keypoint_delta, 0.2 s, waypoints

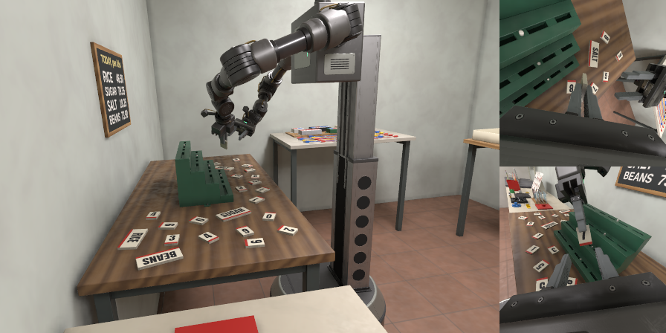R -78 226 1457, -41 29 -86, -89 -34 31, 46. L -125 229 1350, -8 80 60, 54 -47 70, 7. Base. Camera 419, -1 25 97, 100 4 0

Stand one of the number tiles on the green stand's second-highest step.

R502499506501499500501499500 L481481487487535448488518459 B500500500
